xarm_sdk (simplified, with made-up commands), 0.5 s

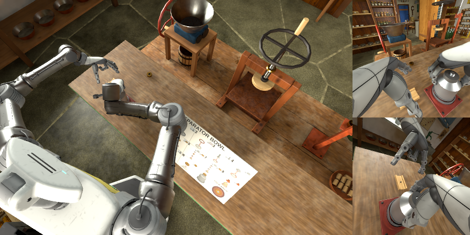R 572 264 101, 0 -1 -100, 86 50 0, 63, tips 11 6 134, 26 85 135, 7 86 135, -12 47 60. L 630 370 132, -21 -45 -87, -91 42 0, 104, tips 9 10 133, 26 -113 135, 7 -113 135, -11 -44 71. Base. Camera 155 -298 1155, 37 18 -91, 44 -90 0
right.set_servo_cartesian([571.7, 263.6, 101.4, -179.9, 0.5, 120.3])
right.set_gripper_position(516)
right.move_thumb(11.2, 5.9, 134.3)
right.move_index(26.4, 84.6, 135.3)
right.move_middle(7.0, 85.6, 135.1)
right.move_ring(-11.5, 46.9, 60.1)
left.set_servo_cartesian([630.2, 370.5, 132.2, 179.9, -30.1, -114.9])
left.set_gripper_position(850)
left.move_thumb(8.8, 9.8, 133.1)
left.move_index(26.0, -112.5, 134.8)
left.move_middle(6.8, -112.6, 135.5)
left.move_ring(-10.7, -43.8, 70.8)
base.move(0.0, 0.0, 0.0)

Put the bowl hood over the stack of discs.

right.set_servo_cartesian([571.6, 262.7, 97.7, -179.9, 0.5, 120.2])
right.set_gripper_position(389)
right.move_thumb(13.3, 44.1, 128.4)
right.move_index(24.0, 65.8, 131.4)
right.move_middle(6.0, 67.7, 130.7)
right.move_ring(-11.1, 46.3, 60.2)
left.set_servo_cartesian([629.8, 370.9, 132.4, 179.9, -30.1, -114.9])
left.move_thumb(9.0, 10.0, 133.3)
left.move_index(26.0, -112.8, 135.2)
left.move_middle(6.9, -113.1, 135.5)
left.move_ring(-10.7, -43.8, 70.6)
